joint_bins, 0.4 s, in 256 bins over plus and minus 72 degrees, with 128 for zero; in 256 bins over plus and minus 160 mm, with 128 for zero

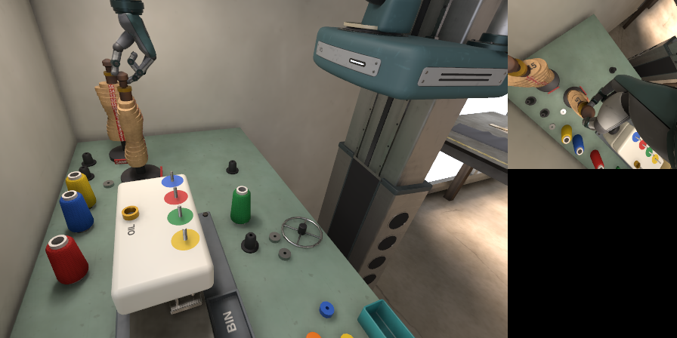R joints 22 42 96 42 146, 579 -200 307, 59 12 -80, -78 -16 -60, 10, tips 10 29 124, 17 64 125, 7 45 63. Torso joints 867. Base. Camera 465 510 478, -27 -79 -54, -96 28 7

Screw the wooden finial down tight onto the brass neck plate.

127 128 128 128 149 0 130 128 129 128 128 129 128 128 127 128 128 128 128
